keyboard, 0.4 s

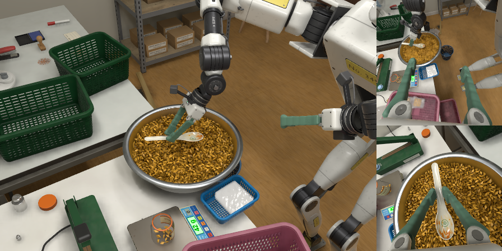R -53 910 962, -56 81 -19, -23 6 97, 16. L 316 640 731, -29 66 69, 96 20 22, 124. Camera 1089, 1 67 74, 100 -1 0

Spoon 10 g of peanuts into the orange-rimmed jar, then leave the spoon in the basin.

R> d17 f48 w23 i2 e4 l9 x16
